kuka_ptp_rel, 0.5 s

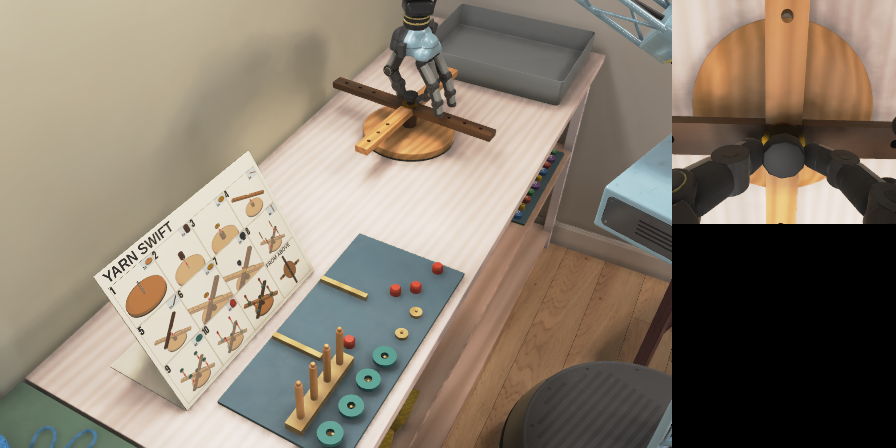R joints -23 59 -41 88 47 52 134, 804 -40 122, -1 2 -100, -98 -19 1, 28, tips 0 -27 175, 30 95 176, 0 24 177, -30 94 176. Torso joints 580. Base. Camera -171 1125 1006, 55 -52 -65, -69 -73 -1

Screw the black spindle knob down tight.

PTP_REL {A1 -2.32, A2 1.78, A3 -4.24, A4 0.43, A5 5.16, A6 1.87, A7 18.27}
GRIP(27.2)
SET_thumb({thumb_x 0.0, thumb_y -21.2, thumb_z 7.4})
SET_middle({middle_x 0.0, middle_y 29.5, middle_z 12.3})
